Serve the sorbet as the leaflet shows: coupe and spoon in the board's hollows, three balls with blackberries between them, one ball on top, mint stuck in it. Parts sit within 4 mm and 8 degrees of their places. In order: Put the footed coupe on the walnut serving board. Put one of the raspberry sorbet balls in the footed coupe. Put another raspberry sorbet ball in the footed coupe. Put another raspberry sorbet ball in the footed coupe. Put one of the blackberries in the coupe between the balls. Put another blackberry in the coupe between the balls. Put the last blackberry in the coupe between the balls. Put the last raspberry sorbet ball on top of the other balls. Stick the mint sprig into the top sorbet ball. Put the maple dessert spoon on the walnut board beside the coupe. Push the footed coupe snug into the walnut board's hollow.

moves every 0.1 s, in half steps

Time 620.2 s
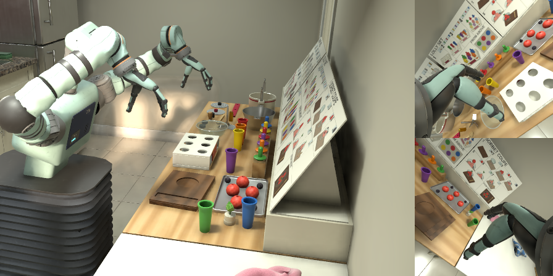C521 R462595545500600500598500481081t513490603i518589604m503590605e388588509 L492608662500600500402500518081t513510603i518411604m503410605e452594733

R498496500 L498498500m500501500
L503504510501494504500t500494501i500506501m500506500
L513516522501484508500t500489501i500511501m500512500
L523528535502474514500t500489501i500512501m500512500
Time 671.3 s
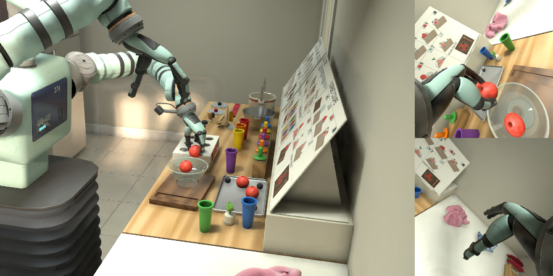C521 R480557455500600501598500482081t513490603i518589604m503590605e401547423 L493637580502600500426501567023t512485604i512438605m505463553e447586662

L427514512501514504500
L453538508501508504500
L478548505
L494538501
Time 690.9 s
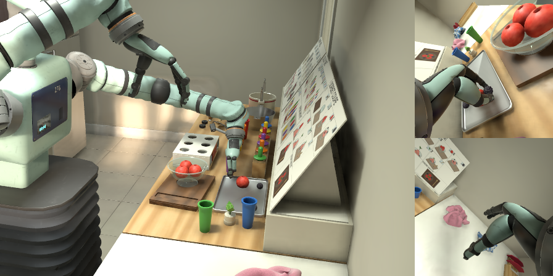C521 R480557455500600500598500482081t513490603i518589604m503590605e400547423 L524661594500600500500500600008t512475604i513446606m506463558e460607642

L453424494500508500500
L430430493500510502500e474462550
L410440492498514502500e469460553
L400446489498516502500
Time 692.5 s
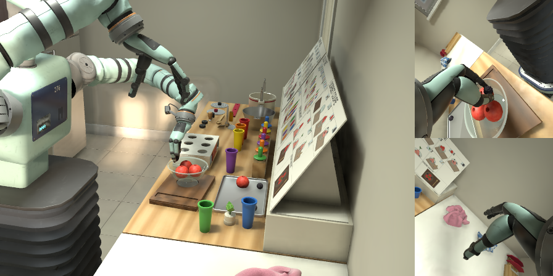C521 R480557455500600500598500482081t513490603i518589604m503590605e401547423 L480647588500600500524500597008t512475604i513446606m506463558e441595665

L498514500
L498528502
L498532502
L500528500
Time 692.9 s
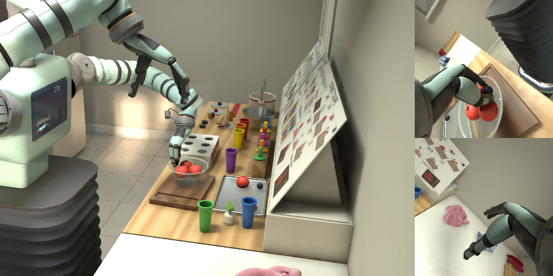C521 R480557455500600500598500482081t513490603i518589604m503590605e401547423 L480653589500600500525500597008t512475604i513446606m506463558e441598665

L498522500
L496516501
L498508500
hold
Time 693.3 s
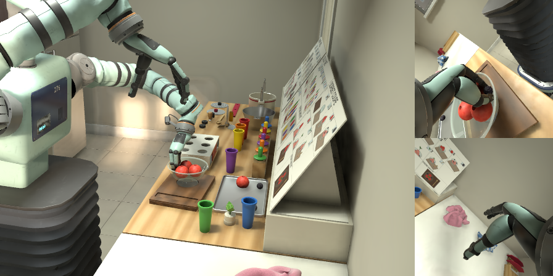C521 R480557455500600500598500482081t513490603i518589604m503590605e401547423 L480657589500600500525500597008t512475604i513446606m506463558e441600664

hold
Lt501497500i501503499m500500499
Lt500499500i500501500
Lt500501500i500499500m500500501
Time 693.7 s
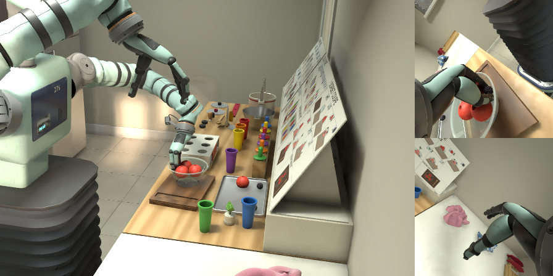C521 R480557455500600500598500482081t513490603i518589604m503590605e401547423 L480657589500600500525500597009t512476604i513445606m506463558e441600664

Lt500501500i500498500m500500501
Lt500502500i500498500
Lt500503500i500497500
hold
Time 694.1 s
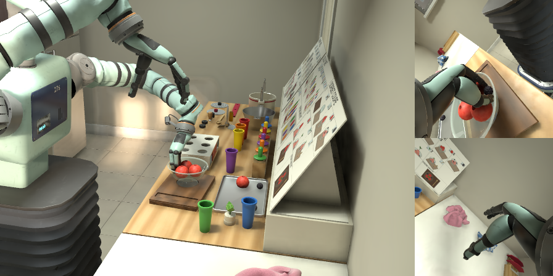C521 R480557455500600500598500482081t513490603i518589604m503590605e401547423 L480657589500600500524500597013t512478604i513443606m506463559e441600664

hold
L498494500
L498476500
L500454498
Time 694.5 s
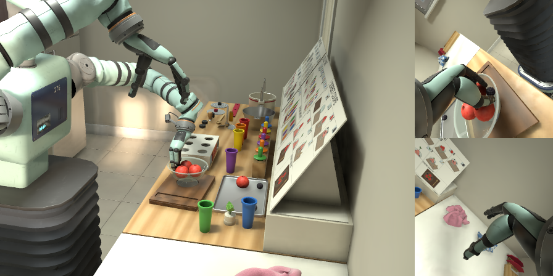C521 R480557455500600500598500482081t513490603i518589604m503590605e401547423 L480654589500600500524500597014t512479604i513442606m506463559e441599665

L509444493500494500500t500499500m500500501
L520444485500484500500m500500502
L541460472500472500500t501500500
L559478462500460500500m500500502
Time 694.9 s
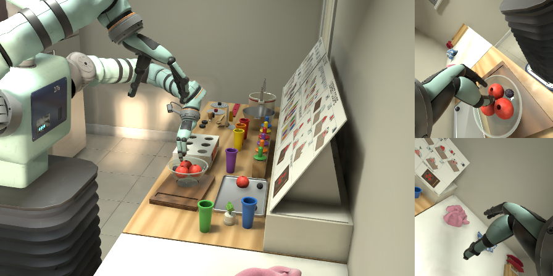C521 R480557455500600500598500481081t513490603i518589604m503590605e401547423 L487644584500600500509500600014t513479604i513442606m506463560e444595663

L572492452500450500500t500501500
L582502447500444498500
L585506444500442498500m500500501
L585506444500442498500
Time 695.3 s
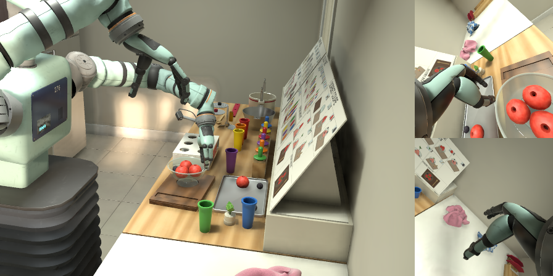C521 R480557455500600500598500482081t513490603i518589604m503590605e401547423 L505645572498600501467499595015t513479604i513442606m506463562e454597654

L583506444499442496500
L583508442499440496500
L583508444499440496500
L583508444499442496500
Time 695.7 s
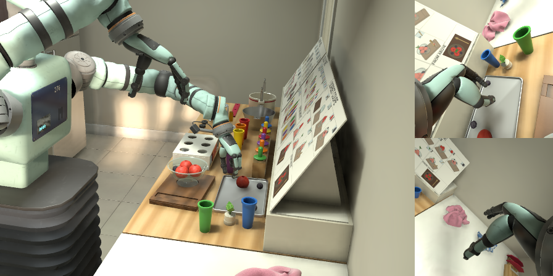C521 R480557455500600500598500481081t513490603i518589604m503590605e400547423 L524647560499600500430499571015t512479604i513442606m506463562e464600639

L582512447502444498500
L574516452502448498500
L557524462501458496500
L543532472501470496500
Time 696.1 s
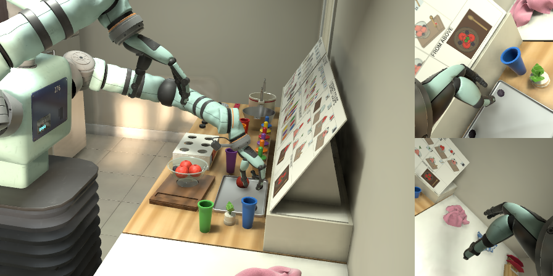C521 R480557454500600500598500482081t513490603i518589604m503590605e400547423 L539652550498600500410498543015t512479604i513442606m506463562e471602619

L522540487499484496500
L504542497499494496500
L496526501
hold
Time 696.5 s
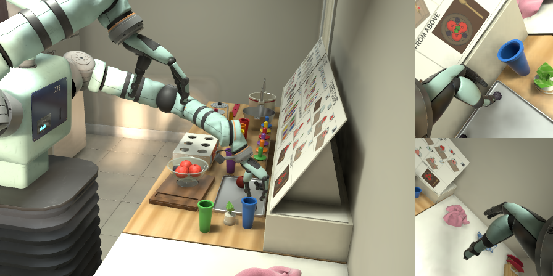C521 R480557454500600500598500482081t513490603i518589604m503590605e400547423 L541659549500600500408500539015t512479604i513442606m506463562e471606614

hold
L498498502
L498500502
L497512505
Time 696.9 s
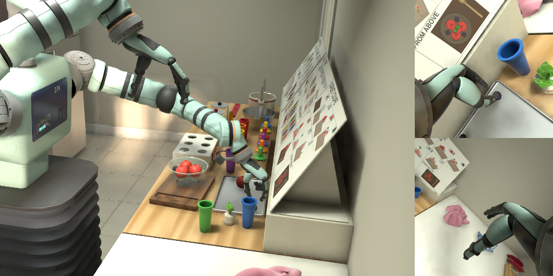C521 R480557454500600501598500481081t513490603i518589604m503590605e400547423 L541660549500600500408500539015t512479604i513442606m506463562e471606614

L495524505
L496528503
L498526502
L496520503
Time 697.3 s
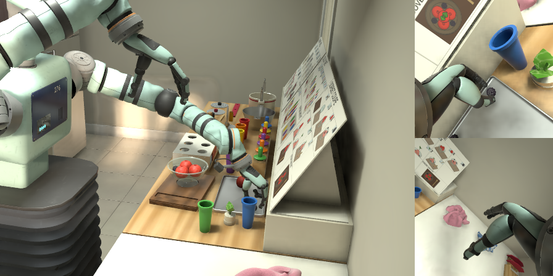C521 R480557454500600501598500482081t513490603i518589604m503590605e400547423 L541666549500600500408500539015t512479604i513442606m506463562e470609613

L496514501
L498506502
hold
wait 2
Lt500495500i500507499
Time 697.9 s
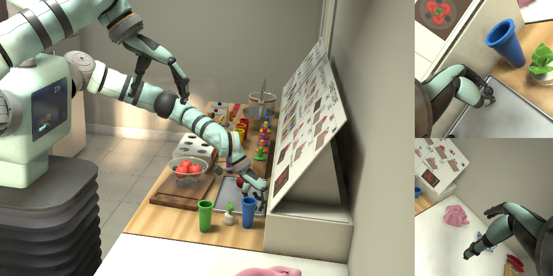C521 R480557454500600501598500482081t513490603i518589604m503590605e400547423 L541668550500600500408500539015t512479604i513442606m506463562e469610612

hold
Li500506500
Lt501500500i500501500
Lt501497499i501503499m500500499
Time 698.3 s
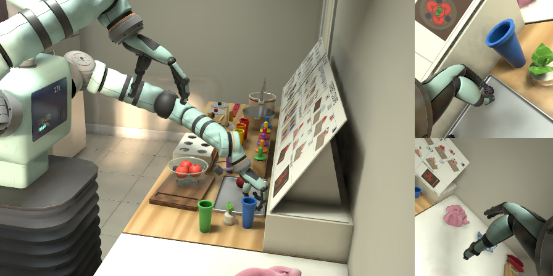C521 R480557454500600501598500482081t513490603i518589604m503590605e400547423 L541668549500600500408500539010t513477605i513446606m506463562e469610612

Lm500500498
L498484500t500495499i501505499m500500497
L496462501
L483444510500494500500m500500497e505472525
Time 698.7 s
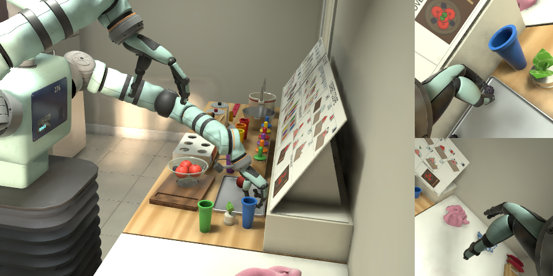C521 R480557454500600501598500482081t513490603i518589604m503590605e400547423 L541664549500600500408500539009t513476604i513447605m506463559e470609613

L459440524500484500500e501470550
L432446537500474502500
L416456548500466502500
L408464553500464502500t500498500
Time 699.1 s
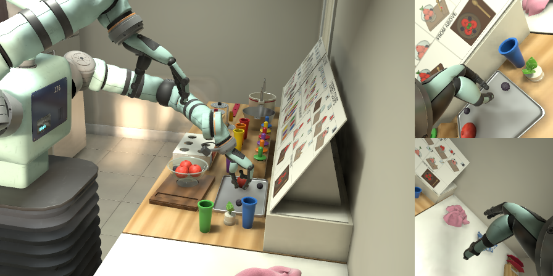C521 R480557454500600501598500482081t513490603i518589604m503590605e400547423 L528653556501600500402501522003t513472604i514451605m506463557e468604627

L406468553500462502500i500501500
L423476543500470502500t500498501i500502501m499500505
L463488521502486502500t500498501
Lt500497501i500503501
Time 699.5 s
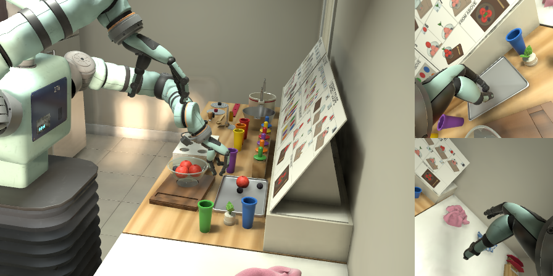C521 R480557455500600501598500482081t513490603i518589604m503590605e400547423 L513648565501600500400501502000t513471604i514452605m505463561e465602636

Lt499495500i500505500
L498498500500500500500t499494500i500505500
hold
Lt501495498i501506498m500500499
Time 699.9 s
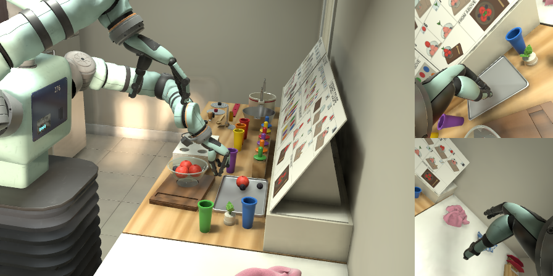C521 R480557454500600501598500482081t513490603i518589604m503590605e401547423 L514649565501600500400501501000t512466605i514456606m505463562e465602636

Lt501495498i501506498m501500497
Lt501495498i501506498
Lm500500497
Lm500500498
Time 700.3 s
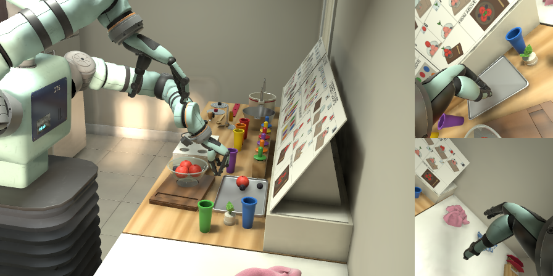C521 R480557454500600501598500482081t513490603i518589604m503590605e400547423 L513649565501600500400501501000t513466604i514457605m506463559e465602636

Lm500500498
L498496502t501496499
L512500513t500499499i500501499m500501500
L532506526t500507500i499492501m500500503
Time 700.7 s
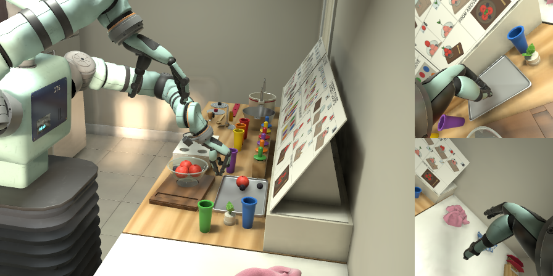C521 R480557454500600501598500482081t513490603i518589604m503590605e400547423 L516649566501600500400501501000t512467604i514457605m505464558e465602637

L550510542t500514500i499483501m500500505
L564514552t500514500i499484500
L566518554500498500500m500500502
L564522552
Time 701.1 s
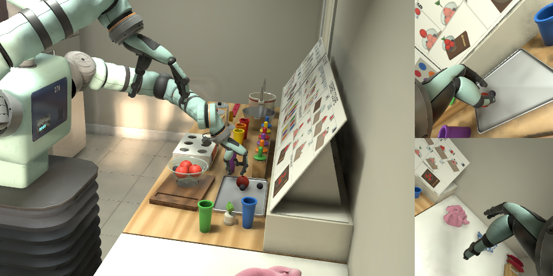C521 R480557455500600500598500482081t513490603i518589604m503590605e400547423 L530653577500600500400500501016t512480604i513441605m505463562e463602639

L548528540
L525532523i500501500
L509522509i500501500
hold
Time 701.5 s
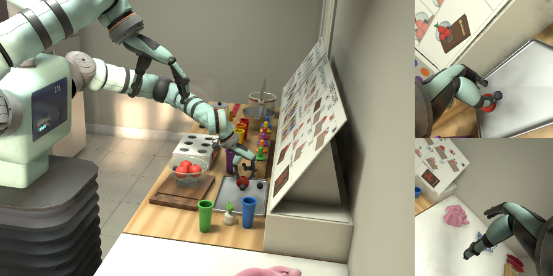C521 R480557455500600500598500482081t513490603i518589604m503590605e400547423 L535659581500600500400500501017t512481604i513441605m505463562e463605638

Lt500499500
hold
hold
L498496500508506501500
L498492498521512503500
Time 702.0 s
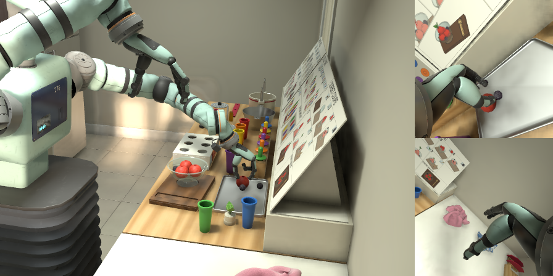C521 R480557455500600500598500482081t513490603i518589604m503590605e400547423 L535659581500600503400500502016t513480604i513441605m505463562e463604638

L497490494529516502500
L495488495531518502500
L495488495532520500500
L495490495532520498500
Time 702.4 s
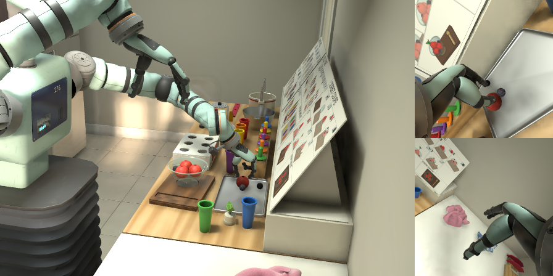C521 R480557454500600500598500482081t513490603i518589604m503590605e400547423 L535658581500597525401496515016t513480604i513441605m505463562e466602633

L497488494532520498500
L495490497532520498500
L495492497532518496500
L495494497531518494500e509492479
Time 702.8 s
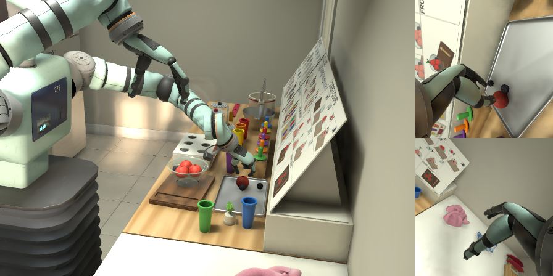C521 R480557454500600500598500482081t513490603i518589604m503590605e400547423 L535656581508588547404493529016t513480604i513441605m505463562e468601628

L493496495531520494500
L494500497531520492500
L494508497531518492500
L494518497531514490500
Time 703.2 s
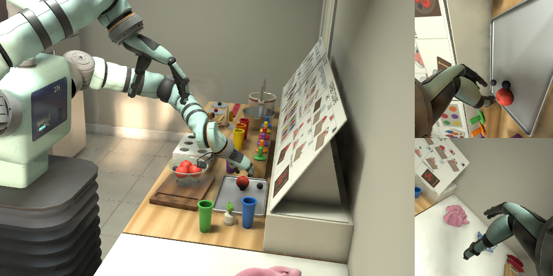C521 R480557454500600501598500482081t513490603i518589604m503590605e400547423 L534656580521573565409490541016t513480604i513441605m505463562e470601625

L496528499525510491500
L498532500517504492500
L498522500509502495500
hold
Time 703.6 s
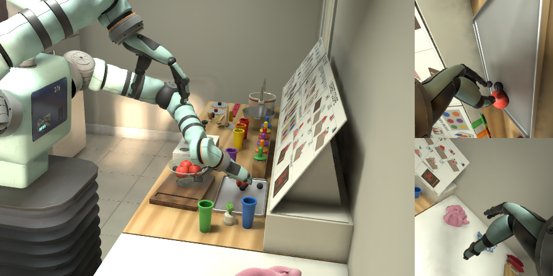C521 R480557454500600501598500482081t513490603i518589604m503590605e400547423 L534662580528562574410489543016t513480604i513441605m505463562e470605620

hold
hold
L496512503
L496526503
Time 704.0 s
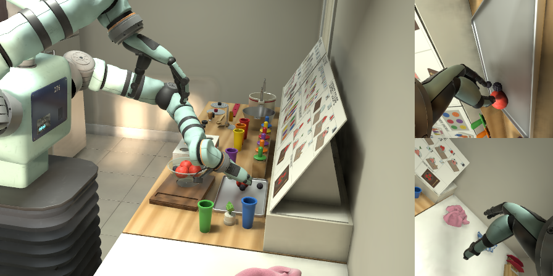C521 R480557454500600501598500482081t513490603i518589604m503590605e400547423 L534663580528561574411489543016t513480604i513441605m505463562e469606620

L498526500
L498520500
hold
hold
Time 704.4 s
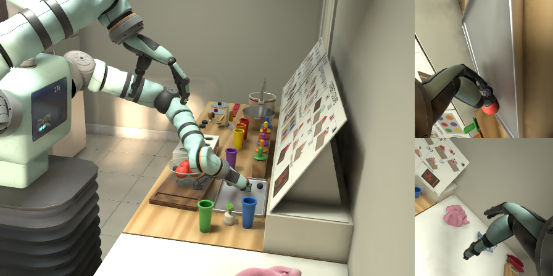C521 R480557454500600501598500482081t513490603i518589604m503590605e400547423 L534668580528562574411489543016t513480604i513441605m505463562e469609619

hold
L498498502t500496500i500505500
hold
Lt500496500i500505500
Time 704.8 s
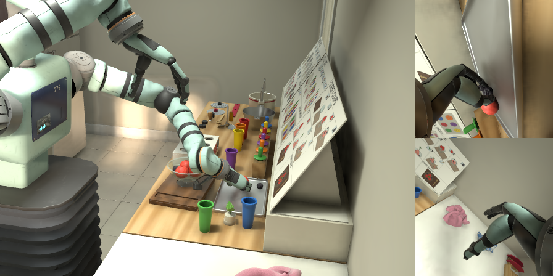C521 R480557454500600501598500482081t513490603i518589604m503590605e400547423 L534668580528562573411489543011t513477604i513444605m505463562e469609619

Lt500496500i500505500
Lt500499500i500502500
Lt500497499i500504499m500500498
L498496500m500500497
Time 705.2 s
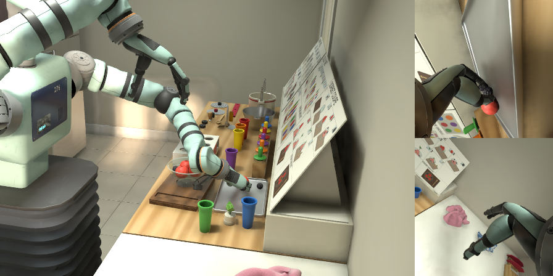C521 R480557454500600501598500482081t513490603i518589604m503590605e400547423 L534668580528562573411489543010t513477604i513446606m506463561e469609619

L498494500t501494499i501506499
L498490502m500500497
L498488502t500495499i501505499
L498488502
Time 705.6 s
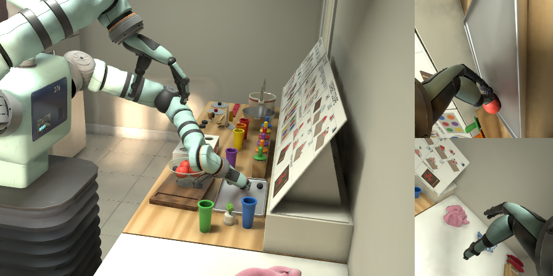C521 R480557454500600501598500482081t513490603i518589604m503590605e400547423 L534667580529562573411489544009t513476604i513446606m506463558e469608619

hold
hold
hold
L498476500494498503500e505482505
L498454500487498506500e506468517
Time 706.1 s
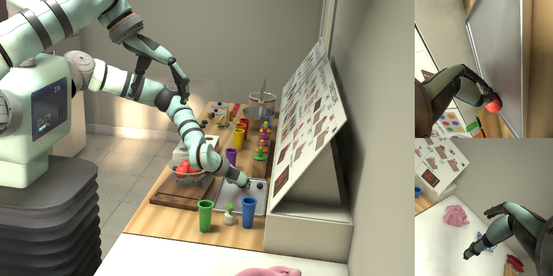C521 R480557454500600501598500482081t513490603i518589604m503590605e400547423 L534665580528563573410489543009t513476604i513446606m506463558e469606620

L495456495475496511500
L494466487464494517500
L494476483459494522500
L491482481457496522500
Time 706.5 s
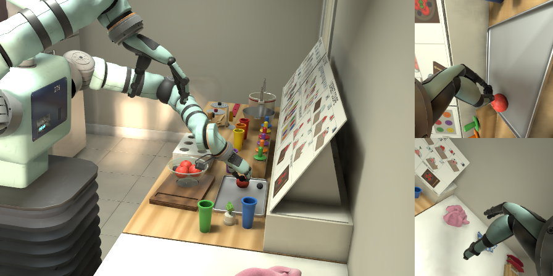C521 R480557454500600501598500482081t513490603i518589604m503590605e400547423 L533658577517581556410489543009t512476604i513446606m506463558e469601626

L491488479457496522500
L491490479457494522500
L491492477455494522500
L491494479455494522500
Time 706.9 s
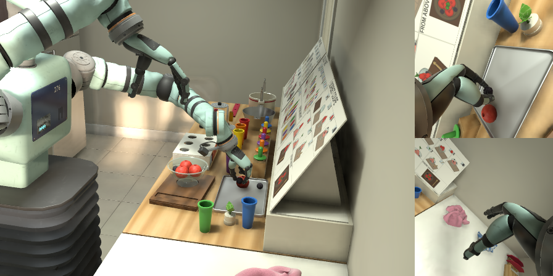C521 R480557454500600501598500482081t513490603i518589604m503590605e400547423 L531657570500597526410488543009t512476604i513446606m506463558e468601630

L491496479455494522500
L491498479455494522500
L491500479455494522500
L491498479455494522500
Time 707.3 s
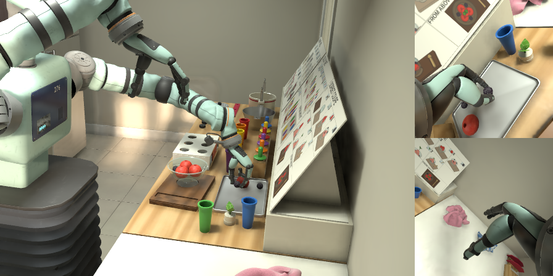C521 R480557455500600501598500482081t513490603i518589604m503590605e400547423 L528657564482598491411488543009t512476604i513446606m506463558e466604633

L491500479455492522500
L491504477455492522500
L491506477457494522500
L489510479457494522500
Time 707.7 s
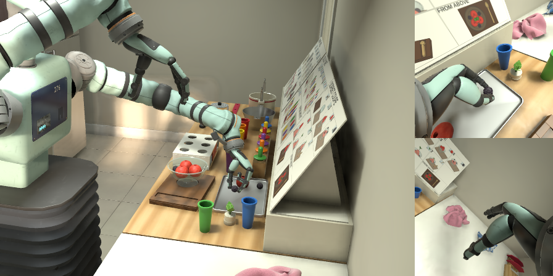C521 R480557455500600501598500482081t513490603i518589604m503590605e400547423 L526658558467585459411486543009t512476604i513446606m506463558e463611633

L489516479456494520500
L492522483458494518500
L492532489468494514500
L495538495479496511500
